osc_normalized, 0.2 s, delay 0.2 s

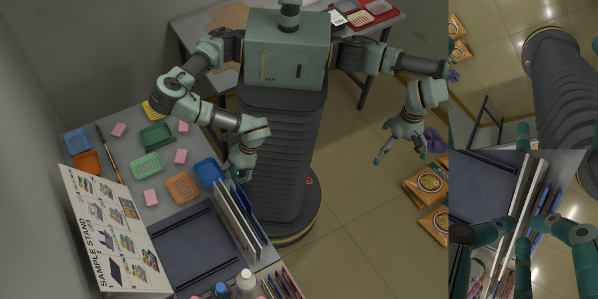R 411 -129 222, 12 -28 -95, -39 87 -30, 19, tips 0 -17 146, 15 8 146, -15 8 146. L 344 360 378, 0 0 -100, 72 -70 -1, 142, tips 0 82 147, 71 -41 147, -71 -41 147. Base. Camera 1140 -1 1419, -57 -12 -82, -15 99 -4

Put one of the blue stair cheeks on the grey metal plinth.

[0.000, 0.000, 0.000, 0.000, 0.000, 0.000, 0.73, 0.000, 0.000, 0.000, 0.000, 0.000, 0.000, 0.000, 0.000, 0.000, 0.000, 0.000, 0.000, 0.000, 0.000, 0.000, -1.00, 0.000, 0.000, 0.000, 0.000, 0.000, 0.000, 0.000, 0.000, 0.000, 0.004, -0.110, 0.095]
